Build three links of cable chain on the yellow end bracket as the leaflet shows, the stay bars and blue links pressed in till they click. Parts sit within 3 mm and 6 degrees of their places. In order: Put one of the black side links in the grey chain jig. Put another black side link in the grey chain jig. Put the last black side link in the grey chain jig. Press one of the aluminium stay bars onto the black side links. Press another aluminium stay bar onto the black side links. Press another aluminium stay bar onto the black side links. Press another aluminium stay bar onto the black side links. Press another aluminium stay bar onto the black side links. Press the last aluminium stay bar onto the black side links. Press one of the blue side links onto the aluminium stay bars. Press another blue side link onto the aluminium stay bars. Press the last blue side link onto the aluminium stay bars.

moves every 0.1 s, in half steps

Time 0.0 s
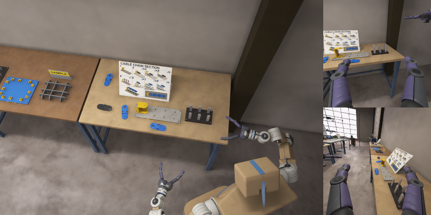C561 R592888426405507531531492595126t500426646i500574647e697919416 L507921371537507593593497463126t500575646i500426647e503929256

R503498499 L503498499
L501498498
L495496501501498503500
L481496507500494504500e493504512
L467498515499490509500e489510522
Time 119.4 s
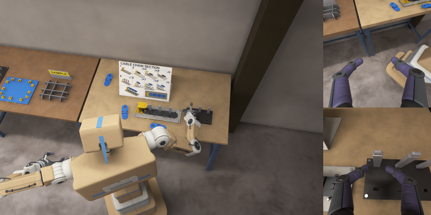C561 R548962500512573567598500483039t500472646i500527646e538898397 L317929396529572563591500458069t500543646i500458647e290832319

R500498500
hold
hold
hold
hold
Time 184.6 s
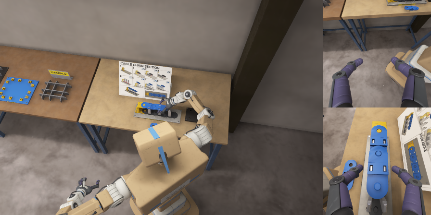C561 R488947499435575511517500599069t500458646i500543647e564891447 L379929355513572568598500481069t500543646i500458647e372832275

R507482497
R510468495
R510460487
R508460479
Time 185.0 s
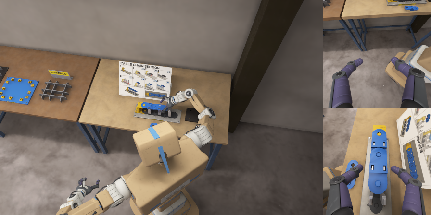C561 R489942498435575512517499599068t500458646i500542646e567890447 L379929355513572568598500481069t500543646i500458647e372832275

R502470459500502500500
R497482440
R493504426498502499500
R494524424498502499500
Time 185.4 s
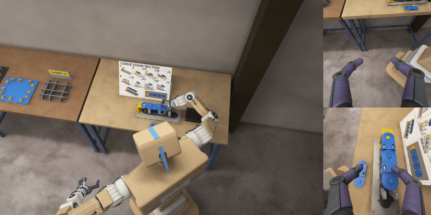C561 R489938489435575513518499598068t500458646i500542646e572893442 L379929355513572568598500481069t500543646i500458647e372832275

R496550430498504499500
R499568436
R502574450500504500500
R502572459
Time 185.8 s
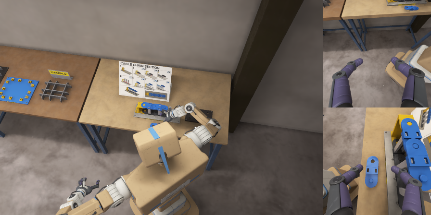C561 R488952473437576514521500598068t500458646i500542646e575901430 L379929355513572568598500481069t500543646i500458647e372832275

R500562472500502500500
R498552485
R495540492
R495526497
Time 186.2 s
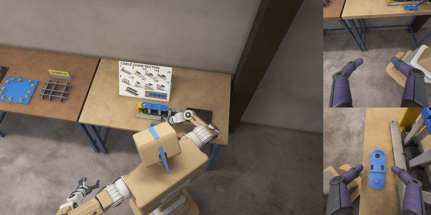C561 R487963469437576514522500598068t500458646i500542646e573905425 L379929355513572568598500481069t500543646i500458647e372832275

R498514499
hold
R503500499
hold
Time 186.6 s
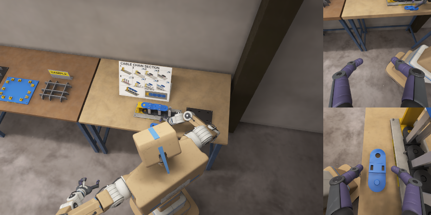C561 R486966469437576514522500598068t500458646i500542646e573906424 L379929355513572568598500481069t500543646i500458647e372832275

hold
hold
R497514501t500505500i500495500
R493530503500502500500
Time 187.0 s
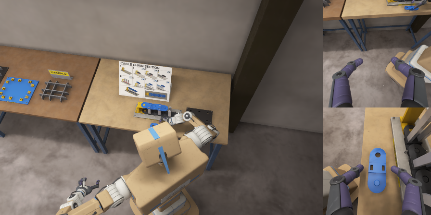C561 R485969470437576514522500598064t500460646i500540646e572906424 L379929355513572568598500481069t500543646i500458647e372832275

R493530503t500505500i500495500
R496520502t500505500i500495500
R498510499t500505500i500495500
Rt500505500i500495500
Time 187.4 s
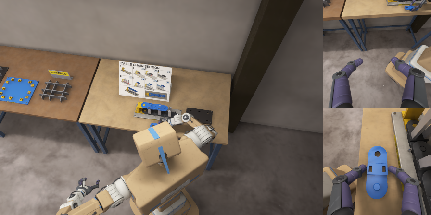C561 R484973470437576515523500597053t500465646i500535646e569907424 L379929355513572568598500481069t500543646i500458647e372832275

Rt500505500i500495500
Rt500505500i500495500
Rt500502500i500500501
Rt500513496i500481495
Rt500527490i500462485
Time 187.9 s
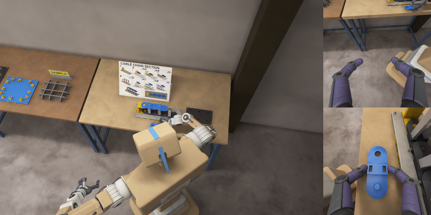C561 R484973470437576515523500597045t500470646i500531646e569907424 L379929355513572568598500481069t500543646i500458647e372832275

Rt500536484i500450474
R503498499t500534485
Rt500534485i500450474
R503496499
R503482499
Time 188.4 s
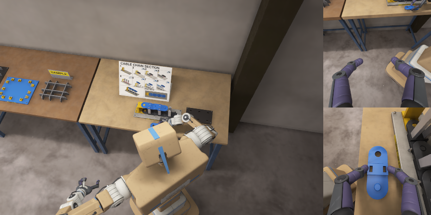C561 R484973470437576515523500597043t500472645i500531646e569907424 L379929355513572568598500481069t500543646i500458647e372832275

R503462499
R511444502
R521432508
R537420516500498500500
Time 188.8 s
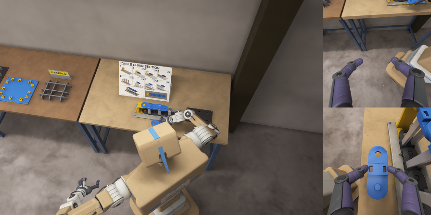C561 R487960471437576515523499597043t500472645i500531646e573905425 L379929355513572568598500481069t500543646i500458647e372832275

R552416522500496500500
R560416529499496502500
R561420535497496501500
R559428545
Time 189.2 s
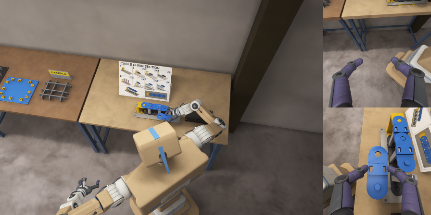C561 R498945477437576514521500598043t500472645i500531646e582896432 L379929355513572568598500481069t500543646i500458647e372832275

R551440554499496502500e522446544
R535464561499496502500e510448546
R523484566e492460544
R516502559500498500500e479478534
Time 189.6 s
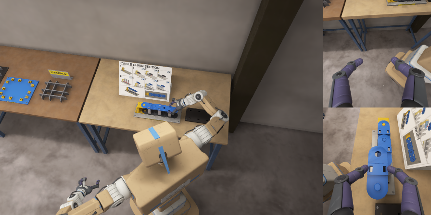C561 R507937491436576512519501598043t500472645i500531646e585886441 L379929356513572568598500481069t500543646i500458647e372832275

R511516544
R507522523
R503522507
R501516498
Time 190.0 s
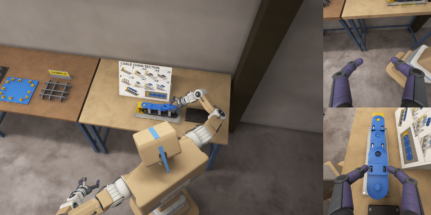C561 R507942496436576511518501598043t500472645i500531646e581885444 L379929355513572568598500481069t500543646i500458647e372832275

R501506498
hold
hold
hold
R499502497501502498500
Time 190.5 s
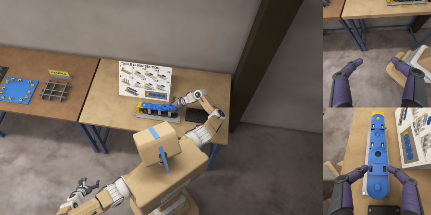C561 R507943496436576512518500598043t500472645i500531646e581886443 L379929355513572568598500481069t500543646i500458647e372832275

R499508495
R499512495500502500500
R502510497
R499506497
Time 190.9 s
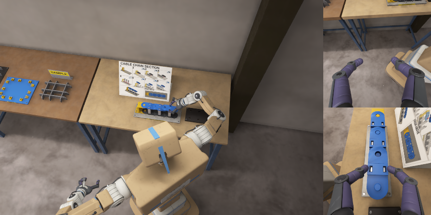C561 R507946496437576513520500598043t500472645i500531646e581887443 L379929355513572568598500481069t500543646i500458647e372832275

R498504496
R498500499
R502500501
R503502499
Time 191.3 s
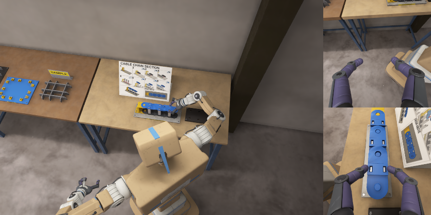C561 R507946496437576512520500598043t500472645i500531646e580887443 L379929355513572568598500481069t500543646i500458647e372832275

R504504498
R504504498
hold
hold
R504514498
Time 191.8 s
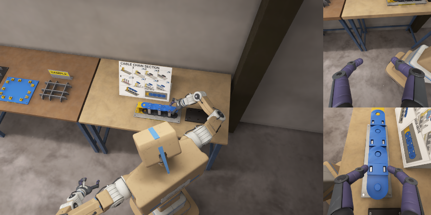C561 R507947496437576513519500598043t500472645i500531646e580887442 L379929355513572568598500481069t500543646i500458647e372832275

R504524498
R505526496
hold
hold
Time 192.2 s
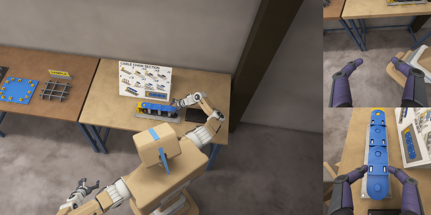C561 R507947496436575514520499598043t500472645i500531646e580888442 L379929355513572568598500481069t500543646i500458647e372832275

R504508498498500499500t500527490i500460484
R502498497500500500500t500510498i500485497
R501498498t500499500i500501500
R501498498t500497500i500502500
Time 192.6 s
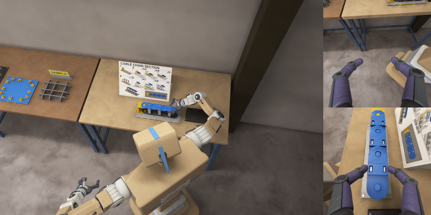C561 R507947496436575513519499598045t500470645i500532646e581888442 L379929356513572568598500481069t500543646i500458647e372832275

Rt500496500i500504500
Rt500488500i500511500
Ri500511500
R504492498i500507500
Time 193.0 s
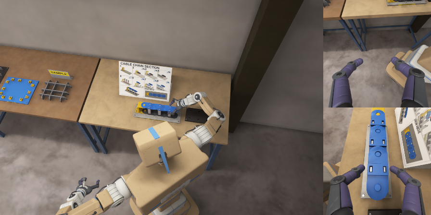C561 R507947496436575513519499598065t500460645i500541646e581888442 L379929356513572568598500481069t500543646i500458647e372832275

R507476497t500487501i500512501
R511458493
R515442486i500508500
R520430475t500497500
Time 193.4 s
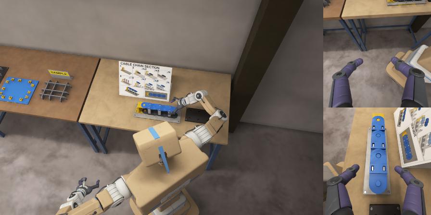C561 R509939495436576514520499598088t500448646i500552647e584885441 L379929355513572568598500481069t500543646i500458647e372832275

R521424461
R519424453e547464489
R517436457e547454491
R514448462e539456493
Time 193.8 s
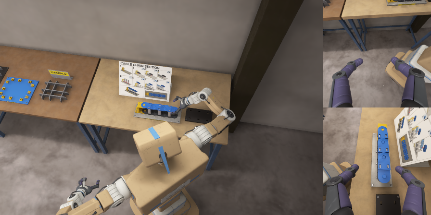C561 R513924486436576514520498598090t500447646i500553647e595877439 L379929355513572568598500481069t500543646i500458647e372832275

R510460471
R508474479
R505486489
R503492495
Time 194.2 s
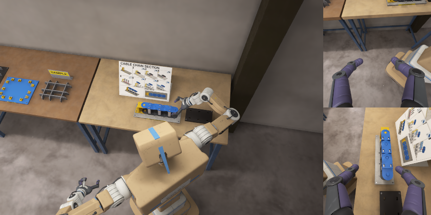C561 R514919482436575514520499598090t500447646i500553647e599873438 L379929355513572568598500481069t500543646i500458647e372832275

hold
hold
hold
hold
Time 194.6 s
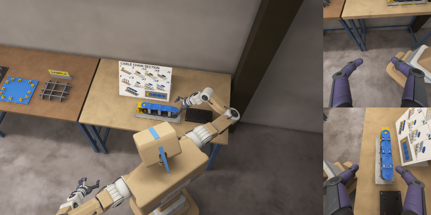C561 R514918481436575513520499598090t500447646i500553647e599873437 L379929355513572568598500481069t500543646i500458647e372832275

hold
hold
hold
hold
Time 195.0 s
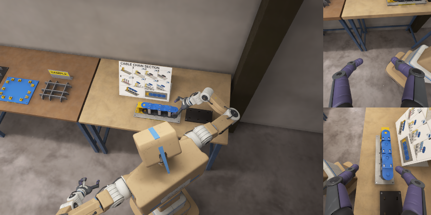C561 R514918481436575513519499598090t500447646i500553647e599873437 L379929355513572568598500481069t500543646i500458647e372832275

done
